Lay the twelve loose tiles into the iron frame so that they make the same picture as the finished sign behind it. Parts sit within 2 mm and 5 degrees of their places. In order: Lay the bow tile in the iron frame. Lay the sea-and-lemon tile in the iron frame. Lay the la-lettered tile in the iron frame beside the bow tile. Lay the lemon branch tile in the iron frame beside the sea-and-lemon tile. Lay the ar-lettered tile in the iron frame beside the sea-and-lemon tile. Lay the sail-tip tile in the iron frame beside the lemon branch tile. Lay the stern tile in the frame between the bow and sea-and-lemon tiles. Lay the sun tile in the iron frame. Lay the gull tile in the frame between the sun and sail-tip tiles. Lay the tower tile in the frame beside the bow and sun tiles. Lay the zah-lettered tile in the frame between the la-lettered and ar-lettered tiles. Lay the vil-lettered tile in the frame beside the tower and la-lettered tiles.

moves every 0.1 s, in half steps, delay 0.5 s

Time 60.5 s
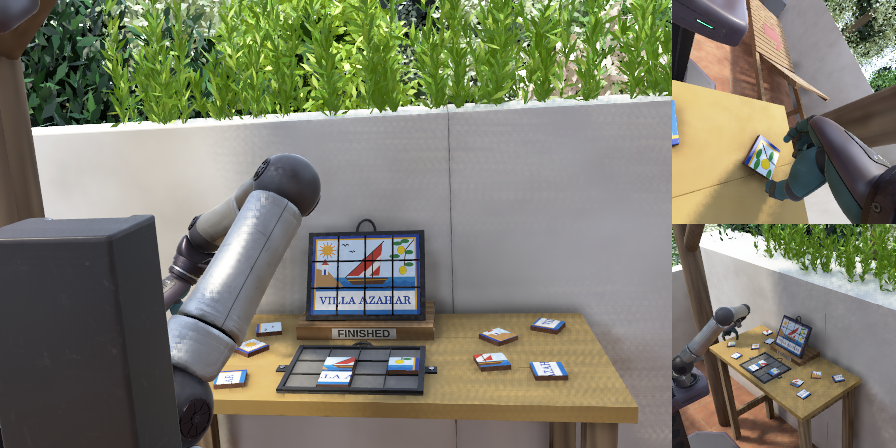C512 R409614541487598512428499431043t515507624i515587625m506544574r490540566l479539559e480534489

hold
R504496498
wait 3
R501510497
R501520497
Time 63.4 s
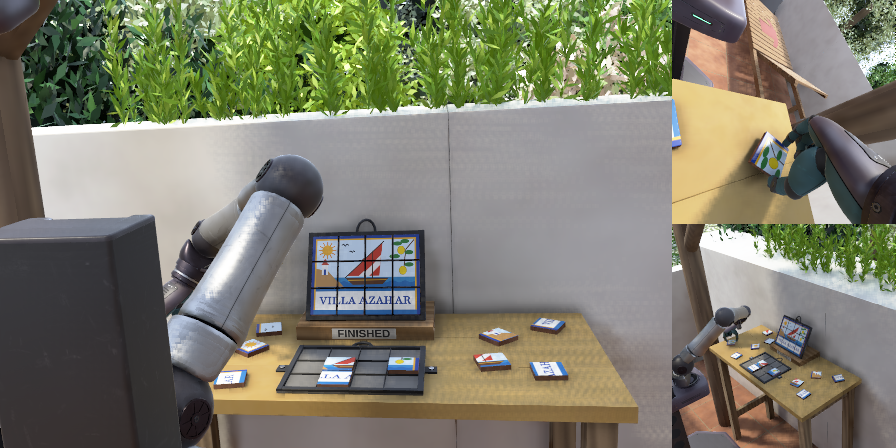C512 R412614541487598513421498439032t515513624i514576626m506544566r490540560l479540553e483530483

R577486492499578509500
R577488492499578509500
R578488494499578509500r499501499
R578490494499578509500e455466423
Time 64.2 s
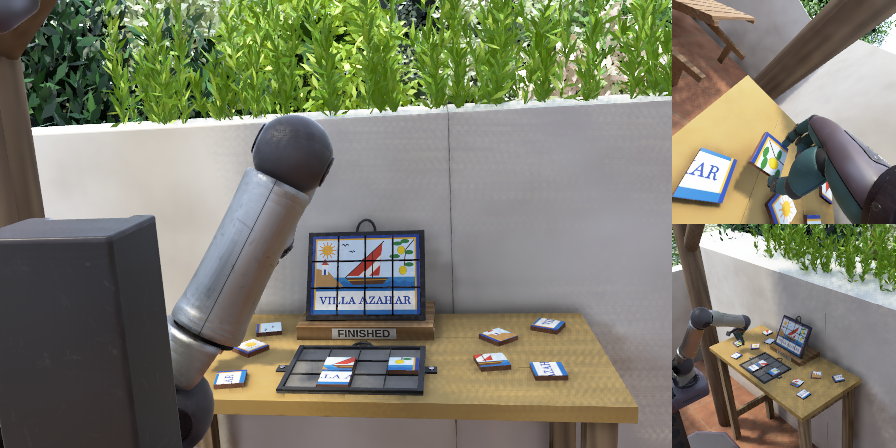C512 R439608539494597522405488528032t515513624i515576626m506545563r490542556l478542551e484516447

R576494494496578510500
R578496494496578510500
R576496494496578510500
R576500494495576509500
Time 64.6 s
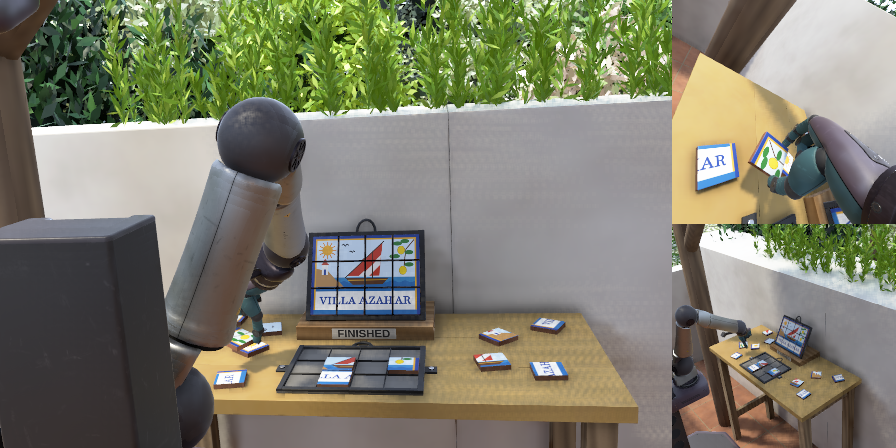C512 R453606538498597523430482570032t515513624i515576626m506545563r490542556l478542551e474510435

R566500496494566507500
R555500497494556507500
R549498497493550505500
R544498497495544504500
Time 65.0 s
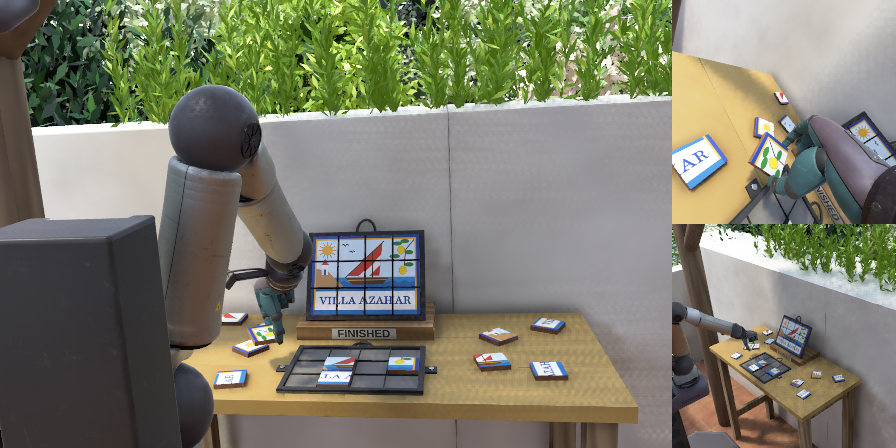C512 R467605537502598520472481594032t515513624i515576626m506545563r490542556l478542551e462507432

R539498499495540504500
R536500498495536504500
R533500497495536504500
R537500495495538504500
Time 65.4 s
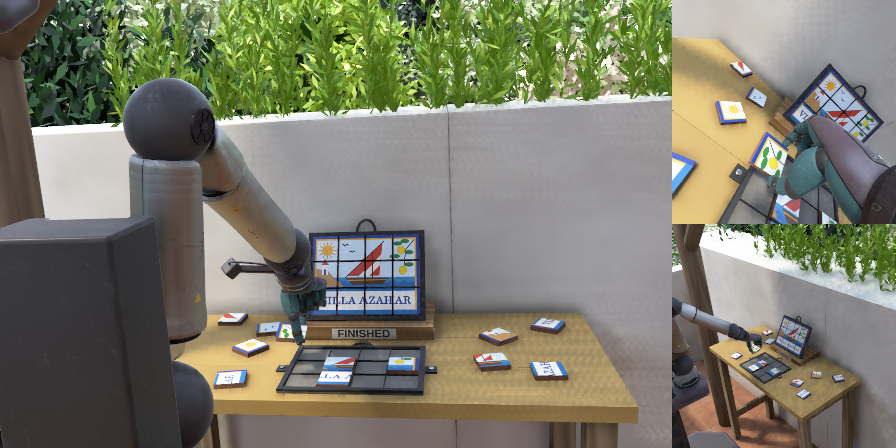C512 R479606536504599515513485598032t515513624i515576626m506545563r490542556l478542551e451505436

R542500496493542503500
R549502497491548504500
R556502498489554505500
R566504496486564504500
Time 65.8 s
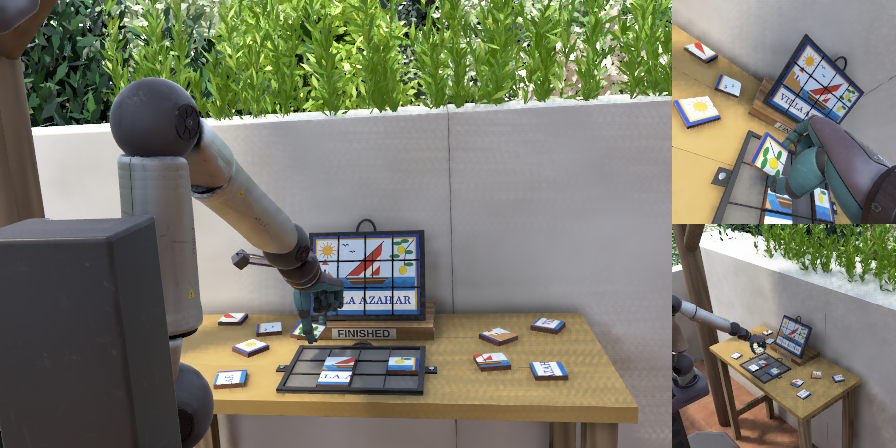C512 R486606536505599511536488592032t515513624i515576626m506545563r490542556l478542551e448505439

R572506496484572502500
R575508497481576501500
R575508499479576502500
R575510499475576502500
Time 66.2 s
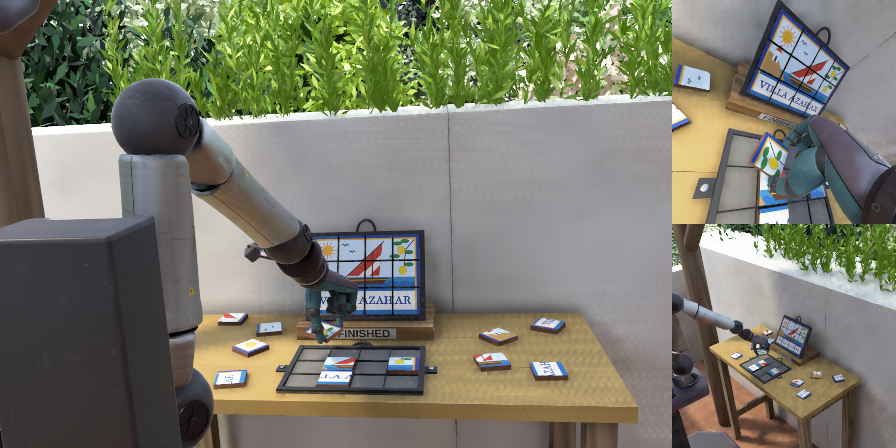C512 R493606535504600505559494580032t515513624i515576626m506545563r490542556l478542551e449505444

R575512497474574500500
R568514498471568499500
R561512496473560498500t501524496r500501500
R547510498478546498500
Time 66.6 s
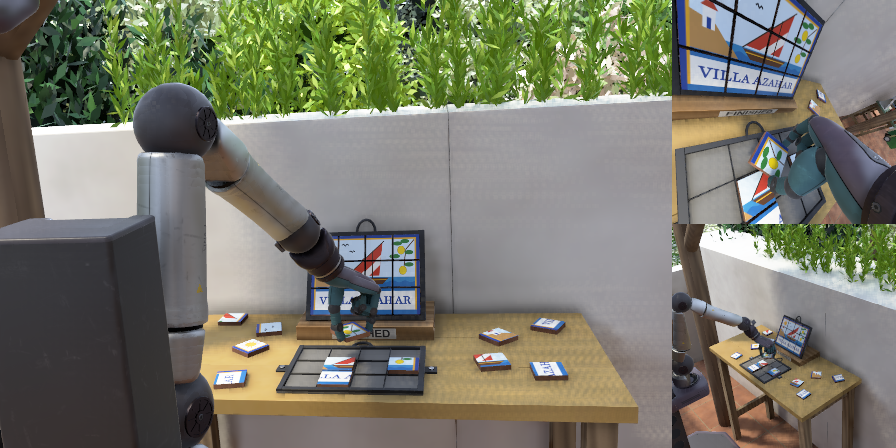C512 R506608535501600493588502548032t515513624i515576626m506545563r490542556l478542551e453508456

R532508498484532498500
R516504498490518498500
hold
hold
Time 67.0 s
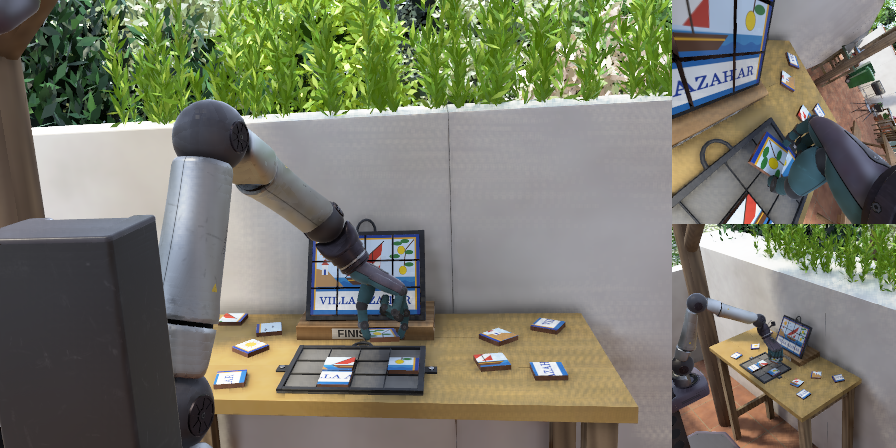C512 R518610534494597478600507504032t515513624i515576626m506545563r490542556l478542551e461515474

hold
hold
hold
hold
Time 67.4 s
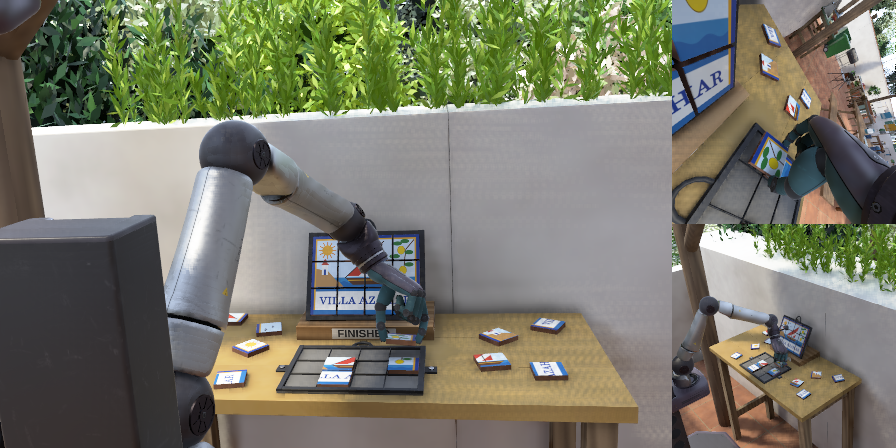C512 R524611534490595470599505485032t514513624i515576626m506545563r490543556l478542551e463520481

R499500498
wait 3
R501512497504498500500
R504524498506498500500
R503528497
R501520497
R500512500
R500506500
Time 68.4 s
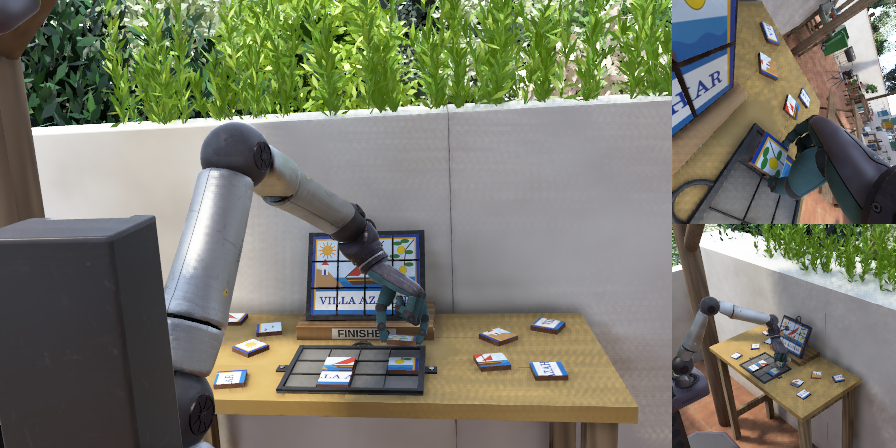C512 R524611534491595470599505484032t514513624i515576626m506545563r490543556l478542551e463520481

R503502501
R505500502500500496500
R505502502503498492500
R503504503506498489500
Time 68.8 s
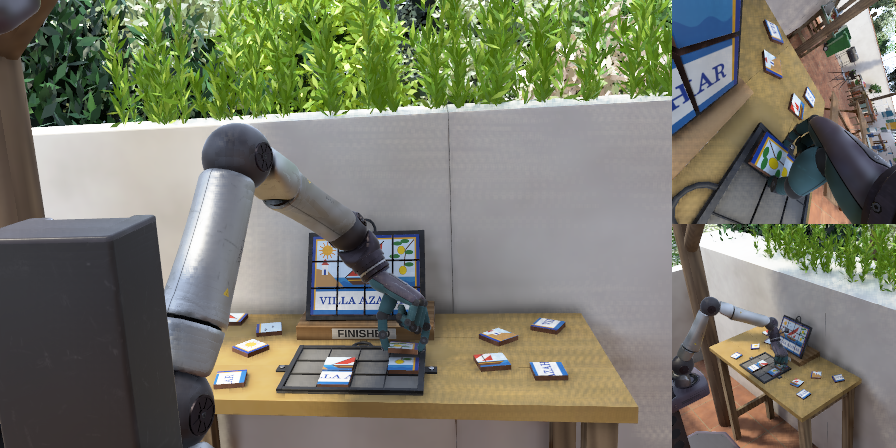C512 R524616534491596472599505485032t514513624i515576626m506545563r490543556l478542551e464521482

R500502500507498491500
R500502500505498491500t501518498i502483497
R500502500507500495500t501506500i501494500e500496494
R499502498507500497500t500499500i500501500e503496492
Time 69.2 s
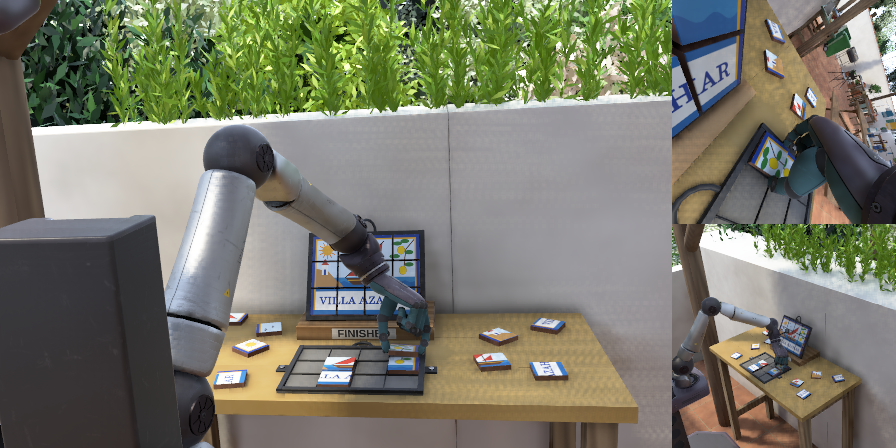C512 R525617534492596472599504485032t514513624i515576626m506545563r490543556l478542551e464521482

Rt501497500i501503500
Rt501496500i501505500
Rt502493500i501511500m500499505r500498503l500498503
Rt501496500i500508500m500498507r500499503l500499503
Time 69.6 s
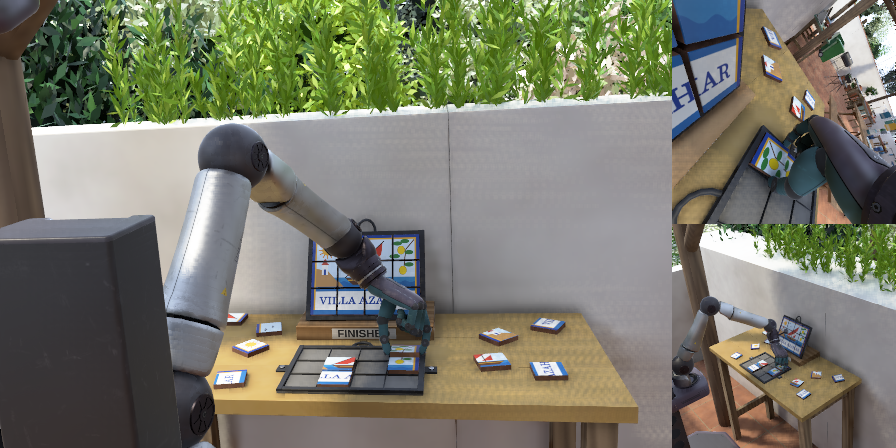C512 R525618534498597475599499487033t513513625i514576625m506545563r490543556l478542551e462520482

Rt501499500m500499509r500498506l500499504
Rt500502500i500500499m500500506l501499502
R501488497i500499500m500501504l501498504
R497474497502500499500r500500502
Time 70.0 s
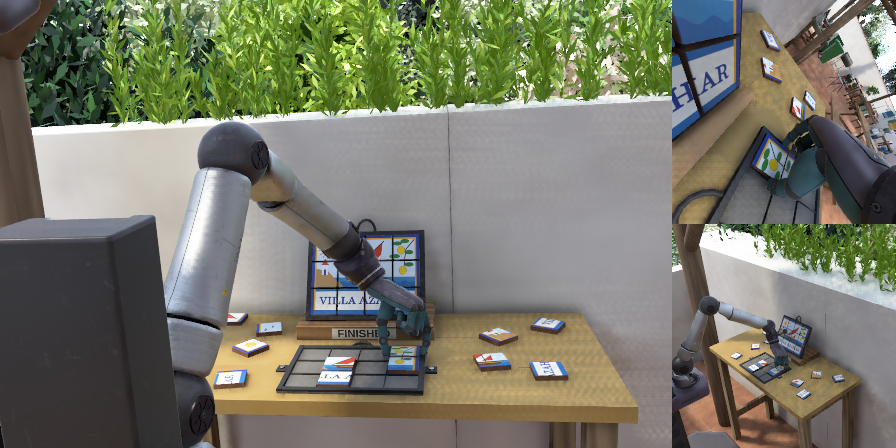C512 R525618535499598478599498486039t514509625i515580626m506545563r490543556l478542551e462520481

R476460490511498495500m500500502r500500502l501499503
R450454484522496491500r500500502
R413458473535492485500r500500502l500500502
R387468467543490484500
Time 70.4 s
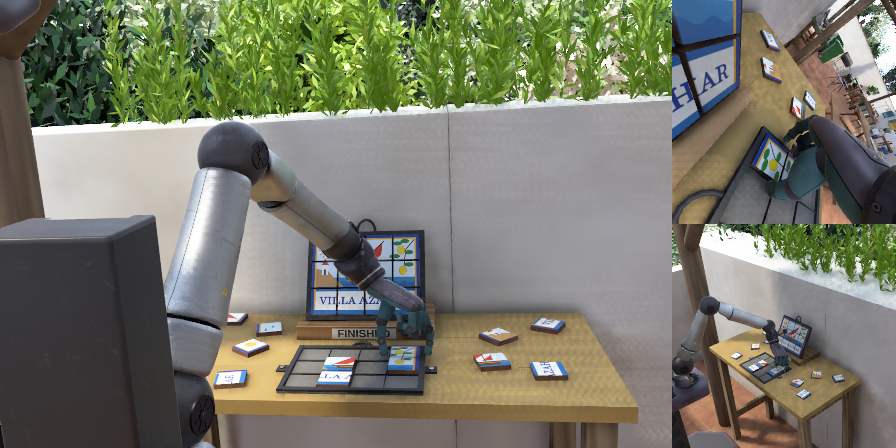C512 R525618535499598478599498486043t515507625i515586625m506543572r490541562l478540555e462520481

R369480461545490488500r500500501
R365488461540490492500
R367494462533490497500
R368498464526488500500
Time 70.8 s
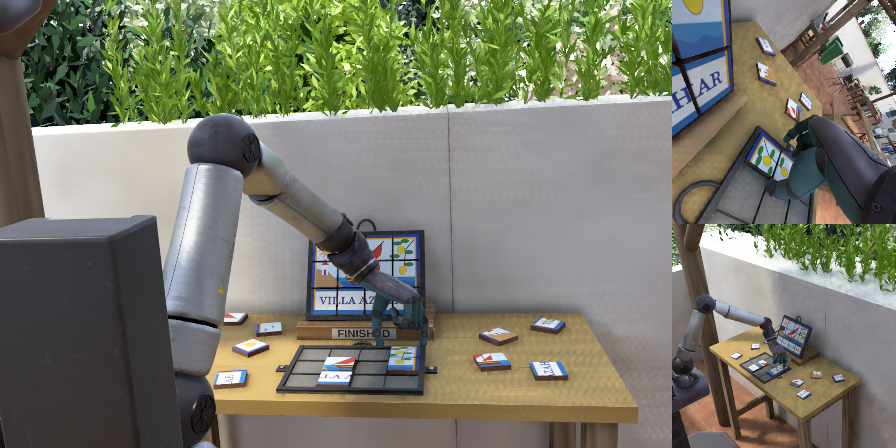C512 R520611533503599486599496488042t515507625i515586626m506543574r490541564l479539558e456513471

R369504466521488504500
R369508466516490506500
R370514468510490509500
R372518469506490510500
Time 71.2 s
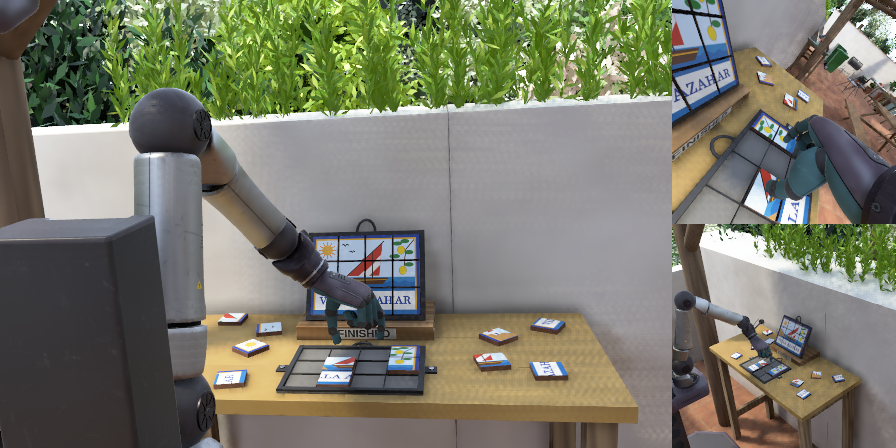C512 R497608528511599513599490492042t515507625i515586626m506543574r490541566l478539559e445506451

R377522471504490509500
R389524473501492508500
R411522479500492504500
R437518485
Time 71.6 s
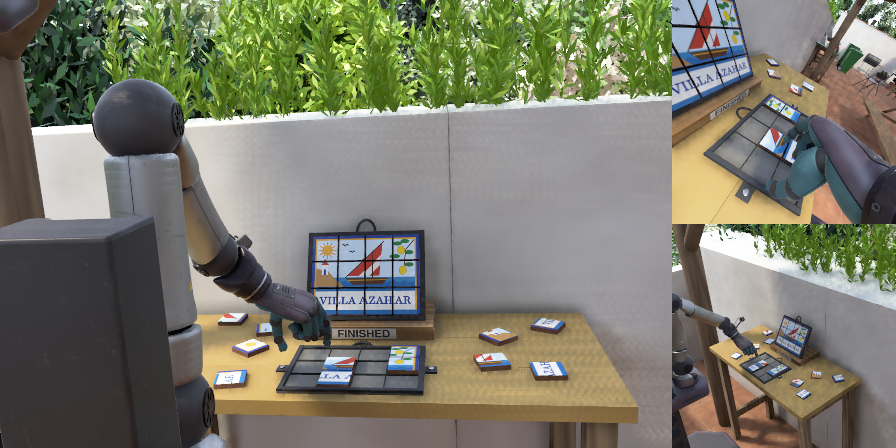C512 R473608523508596527600493498042t515507625i515586626m506543574r490541566l478539559e443504438

R466512492
hold
hold
hold
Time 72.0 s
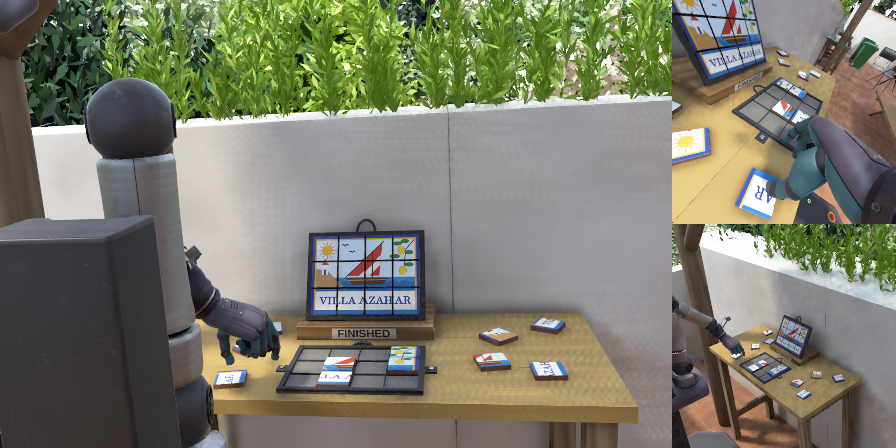C512 R452612518502595530600497504042t515507625i515586626m506543574r490541566l478539559e442504438

R502508499501500502500
R502518499
R504526498
R502524499
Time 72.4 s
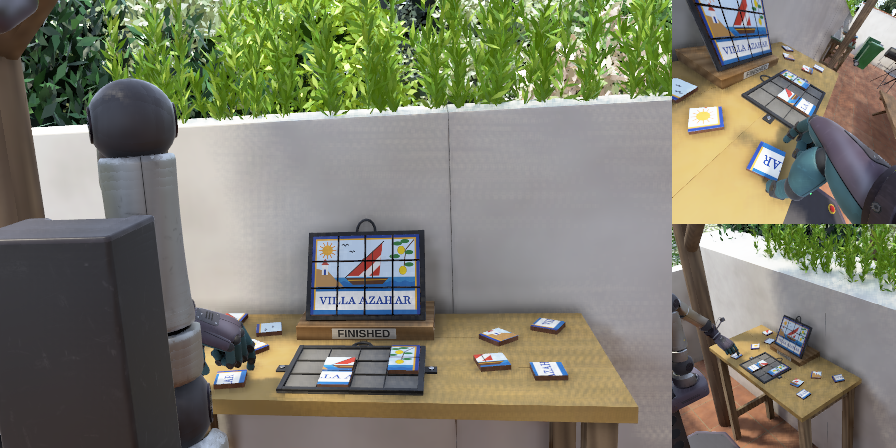C512 R445614516501596529600498505042t515507625i515586626m506543574r490541566l478539559e442505439

R502520499
R501514497t500504500i500495500
R501510497500502500500t500510500i500489500
R502506499t500510500
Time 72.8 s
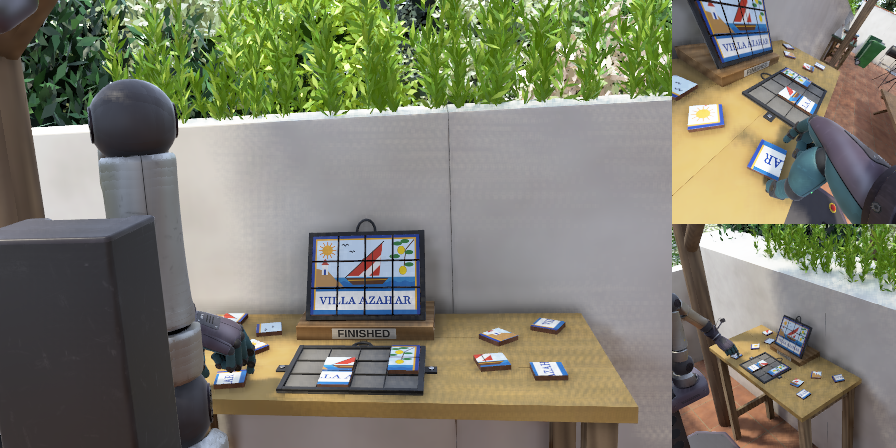C512 R445617516500596529600498505042t515507625i515586626m506543574r490541566l478539559e442505442

R502504499t500510500i500489500
Rt500499500i500498500
Rt501507499i501491498m500500498r500500499l501500499
Rt501516498i502484497m500500497r500500497l501500497
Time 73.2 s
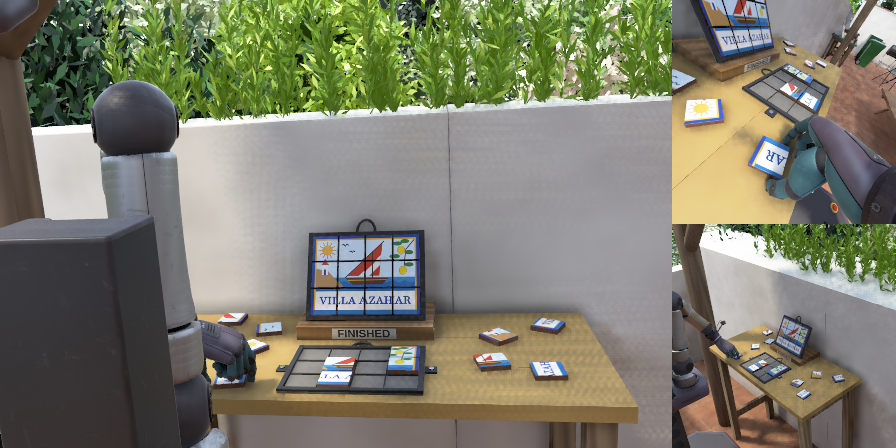C512 R445620516500596530600498505037t515510625i515581626m506543574r490541566l478539559e441505445

Rt501523497i502479495m500500497
R502502499i502481496m500500497r500500497
R502490499t501524496i502479495m500500497r500500497l501501497
R506478498m500500497
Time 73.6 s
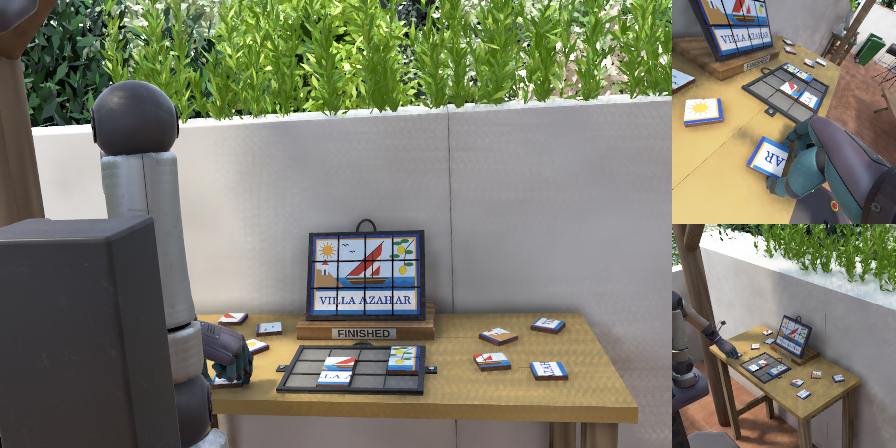C512 R445620516500596530600499504034t515510625i515576626m506543574r490541566l478539559e441505445

R521460498501512502500t502525496m500500497r500500497
R541450494500526506500t502524496m500500497r500501497l500500498
R568450491500546511500
R589456489498560512500m500500497r500501497l500501498
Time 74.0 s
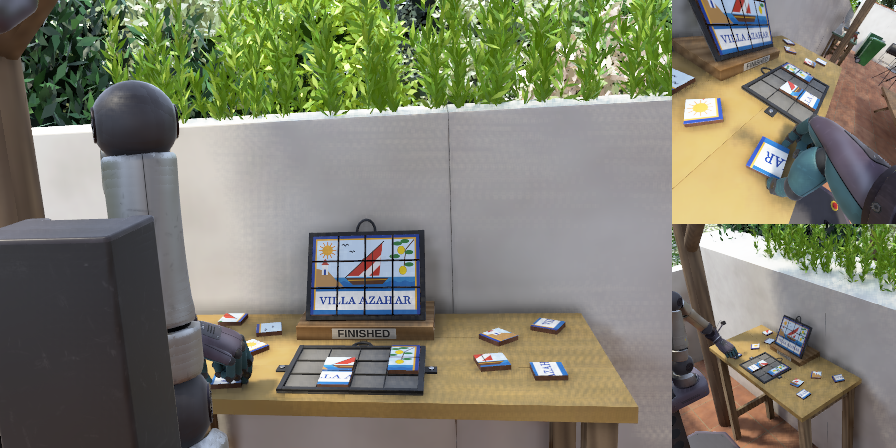C512 R445620516500596529600499504033t515511624i515574625m506543570r490541562l479539556e441505445

R601466488498570512500
R606472488498574512500
R606480488498574510500t501523496m500501498r500501499l500501499
R606484490497574508500
